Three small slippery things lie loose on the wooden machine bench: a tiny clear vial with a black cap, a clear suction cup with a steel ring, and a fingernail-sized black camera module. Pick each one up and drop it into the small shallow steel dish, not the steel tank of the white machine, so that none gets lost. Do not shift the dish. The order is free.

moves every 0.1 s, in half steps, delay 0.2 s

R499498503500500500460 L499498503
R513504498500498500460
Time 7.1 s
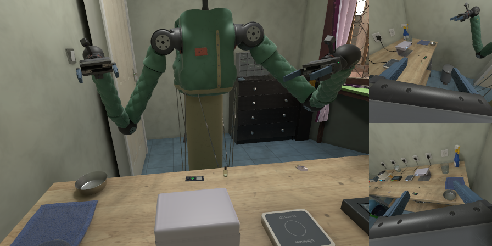C520 R424518429539532414408504460110e403606545 L595529429408525470474518595110e685584543

R534512494501494502460
R564522488504490502460
R589532482505486504466
R604540479506482506500
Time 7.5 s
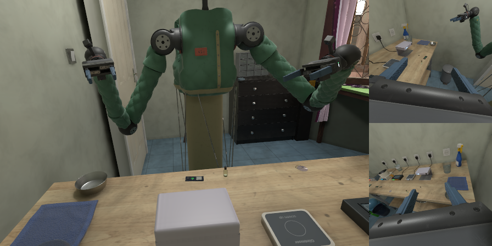C520 R431521427542534416410504457050e404606544 L595529429408525470474518595110e685584543

R610542477508482504500e519508468
R610542477508482504500e525508462
R608540478506482506500e526508459
R606540479506482506500e524506457 L499496503
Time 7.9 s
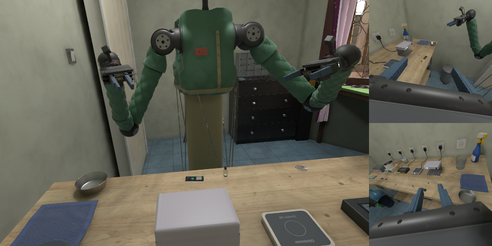C520 R453530422550539423416504447036e408608539 L595529429408525470474517595110e685584543

R605540478506482506500e528506455
R608540478506482506500e532506450
R606540479506482506500e534506451
R605540478506482506500e538506448
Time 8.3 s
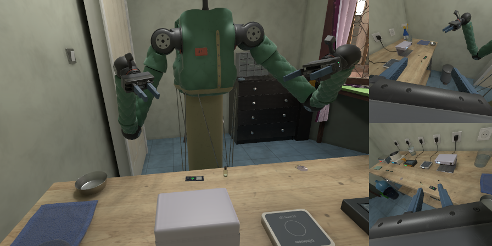C520 R476539417558545432423502436036e414609531 L595529429408525470474517595110e685584543

R607540477506482506500e543504445
R607540477506482508500e545504446
R608540478506482508500e548504446
R604540479504484507500e549502448
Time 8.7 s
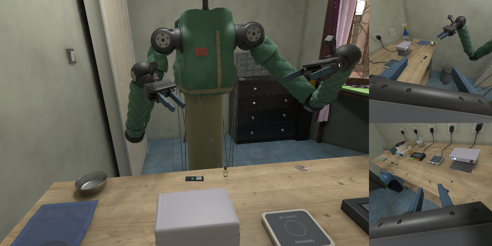C520 R499548412563551441431502427036e422610521 L595529429408525470474517595110e685584543

R606542479506484506500e552504448
R606542479504484507500e555502446
R605540478506484508500e558498447
R602540480506484508500e557496448
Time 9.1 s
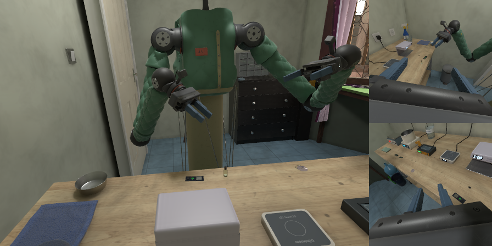C520 R521557408567556451440501420036e432611511 L595529429408525470474517595110e685584543

R602538480504484507500e558494450
R604542479504484507500e560494450
R605540478504484509500e565490449
R602540480504486509500e563488451
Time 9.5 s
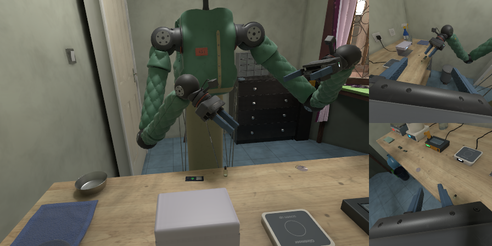C520 R544566403568562461450501414036e444610501 L595529429408525470474517595110e685584543

R602540480504486509500e564488452
R602542480503484508500e567486453
R602542480503484508500e568484454
R598544481503486508500e567482456
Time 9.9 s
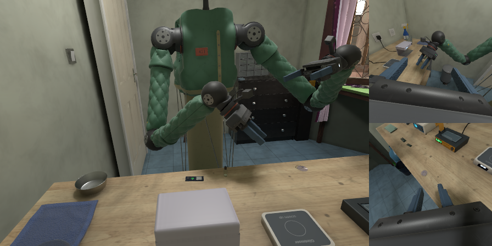C520 R563574399568567469458500409036e454608494 L595529429408525470474517595110e685584543

R590540483503488508500e563480461
R573538487503490508500e554482469
R555532489502492506500e542486477
R536524493499494503500
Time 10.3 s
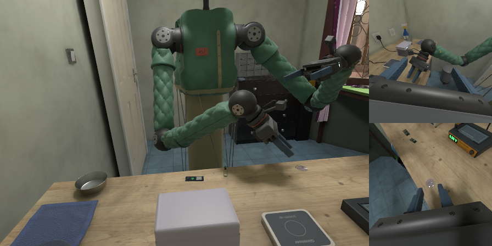C520 R583583395566571477467500406036e466605486 L595529429408525470474517595110e685584542

R519514497
R507506500
R501502502500500500500
hold
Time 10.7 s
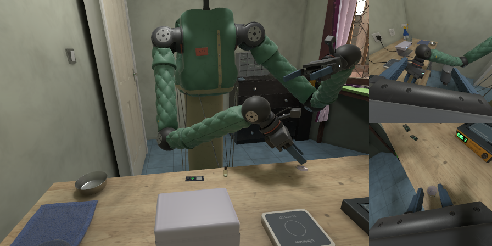C520 R590589393565573480470500404036e472604483 L595529429408525470474517595110e685584543

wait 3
R497494502
R495492503
hold
hold
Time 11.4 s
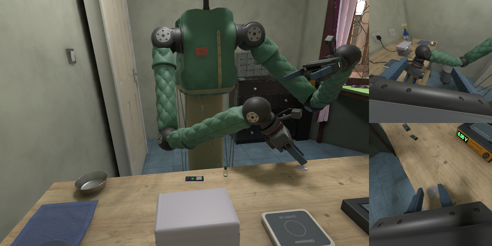C520 R590589393565573480470500404036e472604483 L595529429408525470474517595110e685584542

hold
R498516501500498500495
R499532498500496500500
R497532499
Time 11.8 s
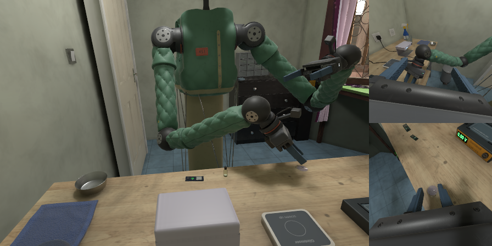C520 R590588393565573480471500404036e472604483 L595529429408525470474517595110e685584542

R497516499
R497508502
hold
hold
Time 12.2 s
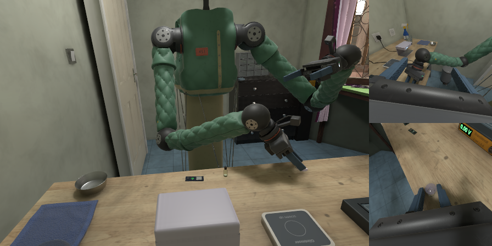C520 R590595393566573481472500404031e471604484 L595529429408525470474517595110e685584543

hold
R498496501500500500486
hold
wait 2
R497498499500500500492
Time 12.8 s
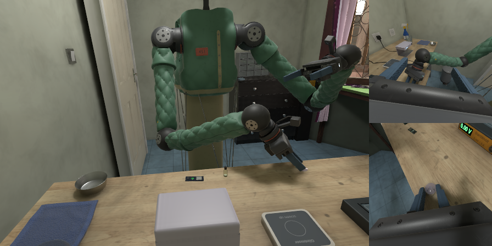C520 R590595393566573481472500404022e471604484 L595529429408525470474517595110e685584543

hold
hold
R497496499498500501504
hold
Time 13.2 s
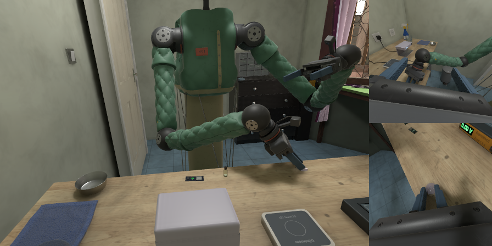C520 R590595393566573482473500404021e471604484 L595529429408525470474517595110e685584542

hold
hold
R497498499499502498500
hold
hold
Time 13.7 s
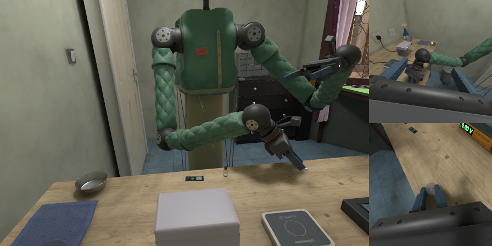C520 R590595393565573481473500404022e471604484 L595529429408525470474517595110e685584542

R483486499500502500500e502500499
R464476497500504500500e490500499
R433466497500508500500e469500501
R413462496499510498500e453500505
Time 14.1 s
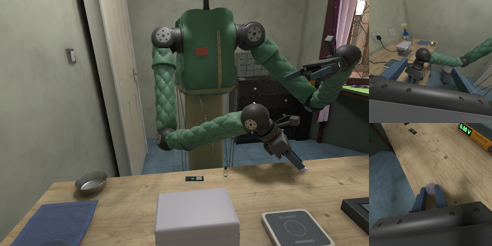C520 R587593393565573480471500404022e469605485 L596529428408525470474517595110e685584542

R398462496499512498500e445502511
R393464494500514500500e440502511
R387468493500514500500e438500512
R389472492500514500500e440500514
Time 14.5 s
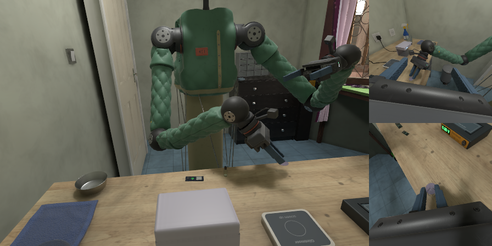C520 R570586392564572475464500407022e461605487 L595529429408525470474518595110e685584543

R385476493500514500500e437498518
R385476493500514500500e436498519
R387478493499514498500e438496519
R385480493499514498500e438496522
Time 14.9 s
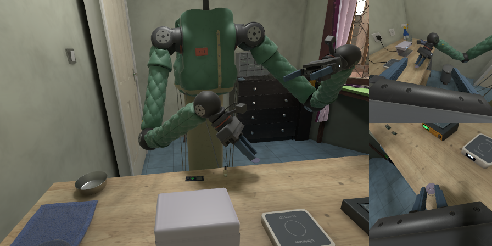C520 R547581390562572469455500411022e447606491 L595529429408525470474517595110e686584543

R385482493500514500500e441494523
R385484493500516500500e442492524
R383488494500516500500e441492527
R385490493500516500500e444492528
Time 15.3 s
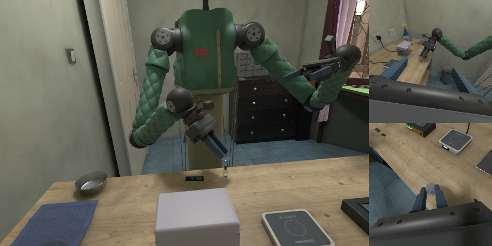C520 R520577388558572461445500417022e430605498 L595529429408525470474517595110e686584543

R382492492500516500500e443490531
R383492494500516500500e446488531
R384494496500514500500e449488532
R383496494500514500500e451488531
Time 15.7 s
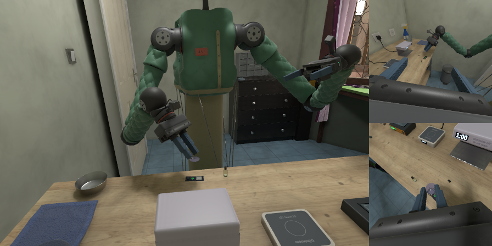C520 R497576386553572455436500423021e418603505 L595529429408525470474517595110e685584543

R380500493500516500500e452488532
R383502494500516500500e456490532
R383504494500516500500e458488531
R385504493500516500500e461488528
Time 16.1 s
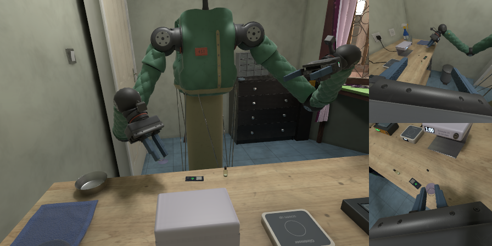C520 R472576384548572450428500431021e407601513 L595529429408525470474517595110e685584543

R382508492500518500500e464486529
R382512492500518500500e467488529
R384518491501516502500e470488527
R388524491501516502500e475490524
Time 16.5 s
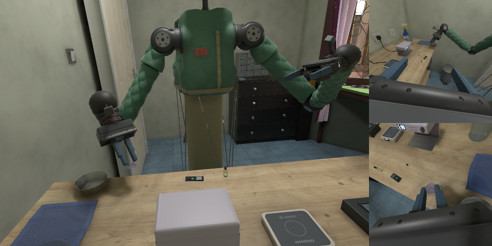C520 R451577383543572445421501439021e400599519 L595529429408525470474517595110e685584543

R395532491501516502500e481494522
R409538493501514502500e489498519
R431538493499510503500
R453536495499508503500
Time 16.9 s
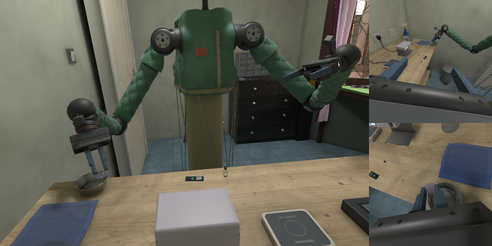C520 R429583380537572442415501447021e395597525 L595529429408525470474518595110e685584543

R474526498
R487514499
R496504501500502500500
R499500503500502500510
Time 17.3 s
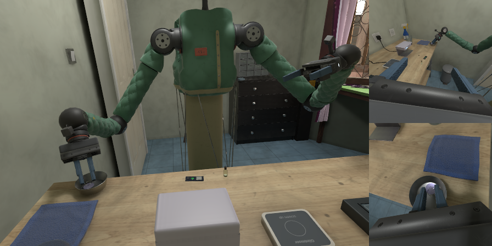C520 R420590379533573440413500451021e393597529 L595529429408525470474517595110e685584543

R501498502500500500508
hold
R501496502
hold
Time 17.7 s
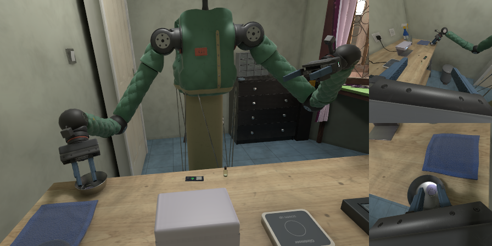C520 R420591379533573440412500452031e393597529 L595529429408525470474518595110e685584543

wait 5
R502498503
hold
hold
hold
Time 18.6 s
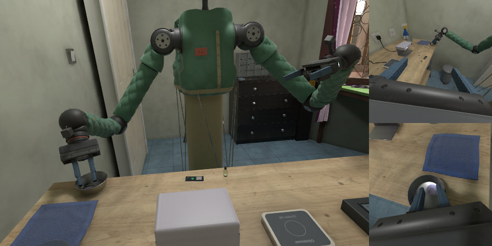C520 R420591379533573440413500452029e393597529 L595529429408525470474517595110e685584543

R516478499500496500500
R535460496500490500500
R567448489500478500500e504488445
R593452484500470500500e514490431
R612464481500466500500e522492425
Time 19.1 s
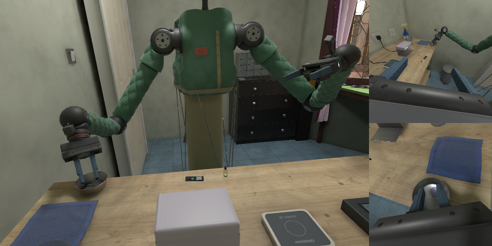C520 R425586378536573442415500447029e393595524 L595529429408525470474518595110e685584543

R618480482500466500495e529494428
R619494483500466500500e537498432
R620502485500466500500e544502432
R618508486500468500500e548502435
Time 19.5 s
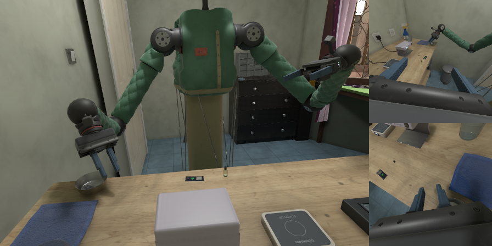C520 R445581375547573451428500431029e396594514 L595529428408525470474517595110e685584543

R617512484500468500500e550502435
R614512484500468500500e555500435
R617514484500468500500e559498434
R611512486500470500500e559496437
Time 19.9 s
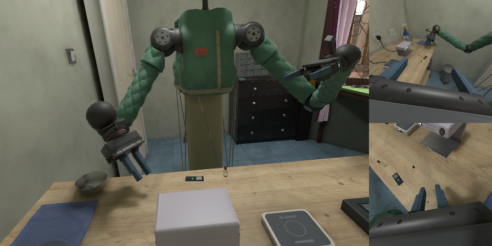C520 R473583371558574465448500415024e408595498 L595529429408525470474517595110e686584543

R595514487500474500500e554496445
R577514489500478500500e547496454
R556514494499484498500e537498466
R534510497499490498500e526498478
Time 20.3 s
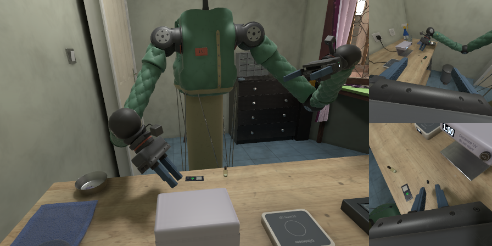C520 R493586368563574476465500406024e416594489 L595529429408525470474517595110e685584543

R517508501500494500500e517500486
R506502501
hold
R498498501
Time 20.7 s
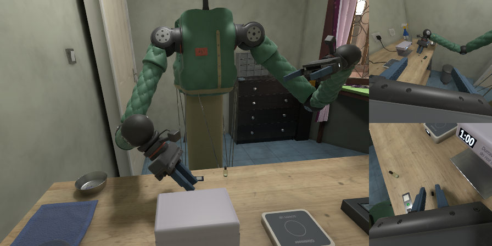C520 R502589366565574482474500404024e421594485 L595529429408525470474518595110e686584543

R498496501
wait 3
R494496502
hold
hold
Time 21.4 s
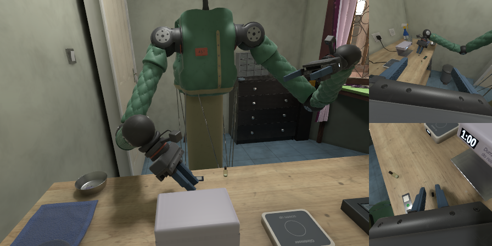C520 R502589366565574482473500404024e421594485 L595529429408525470474517595110e686584543

hold
R498516501500500500494
R497532502
R497532502
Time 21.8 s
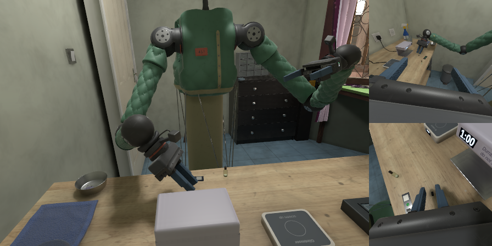C520 R501589366565574482473500404024e421594486 L595529429408525470474517595110e686584543

R497516502
R499506503
R499500503
hold
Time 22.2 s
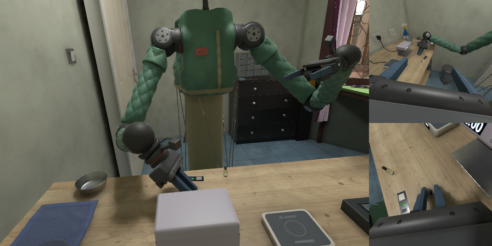C520 R501595366565574482473500404018e421595487 L595529429408525470474517595110e686584543

hold
hold
R498498501499500498489
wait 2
R498498501500500500497
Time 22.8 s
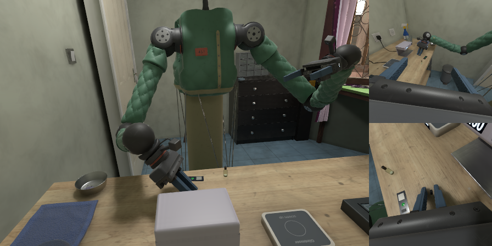C520 R501595366565574482474500404010e421595487 L595529429408525470474517595110e686584543

hold
hold
R498498501500500500507
hold
hold
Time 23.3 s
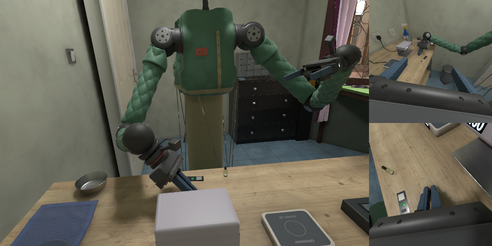C520 R501595366565574482474500404006e421595487 L595529429408525470474517595110e686584543

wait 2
R486488504500504500500
R468476507500508500500e492500506
R442468510500516500500e478500517
R422470516500520500500e465500531
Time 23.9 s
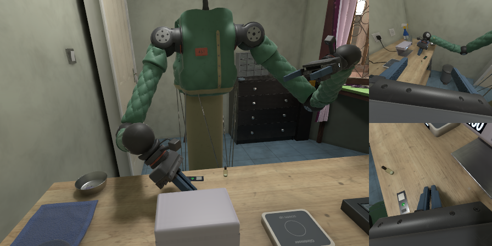C520 R500594367565574481472500404006e419595488 L595529428408525470474517595110e686584543

R404474518500524500500e456500542
R398476520499528498500e455500547
R395480519501530497500e456500549
R395482519500528500500e457498548
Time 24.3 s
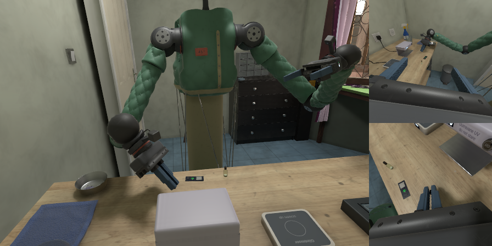C520 R483588369561574471458500409006e410596497 L595529429408525470474518595110e686584543

R394482518500528500500e458496545
R398480520500528500500e463496542
R395482519500528500500e466496542
R395484519500528500500e468496543
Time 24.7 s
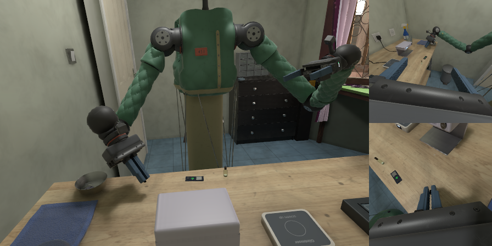C520 R464585373555573461442500419006e403595506 L595529429408525470474517595110e685584543

R394490521500530500500e471496546
R397498523500532500500e477500549
R410514524500532500500e487506549
R431528522500528500500e499514546
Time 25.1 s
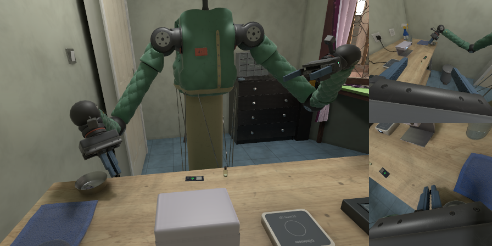C520 R443582376547573450426501432006e395595516 L595529429408525470474517595110e685584543

R456540517501524502500
R480540513499518503500
R496530508499510503500
R499516506500504500500
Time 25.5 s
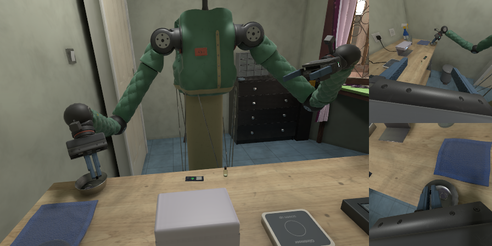C520 R427589381534574442413501450006e394598529 L595529429408525470474518595110e685584543

R499506503
R501502502500500500510
hold
R501496502
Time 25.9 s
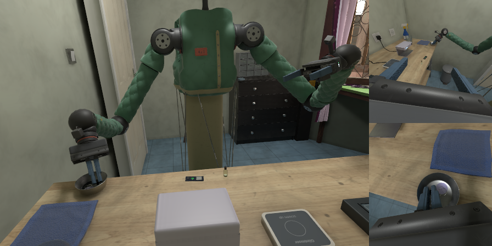C520 R426593381532574441412501453006e395599531 L595529429408525470474517595110e685584543

hold
hold
hold
hold
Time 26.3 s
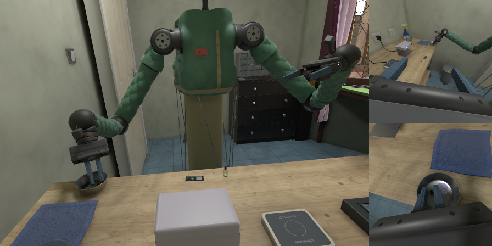C520 R427593381532574441412500453016e395598530 L595529429408525470474517595110e685584543

hold
R504498502
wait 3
R503474501
R513452501e501494473
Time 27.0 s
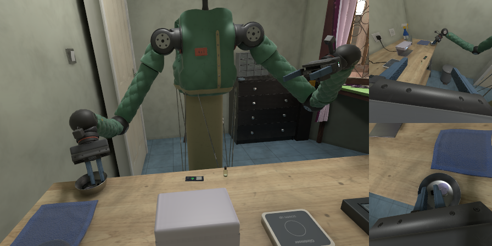C520 R427593381532574441412500453016e395599530 L595529429408525470474517595110e685584543

R543436500499500498500e512498461
R578440501e524504453
R602452502500498500500e534510451
R614472506500496500516e543516457
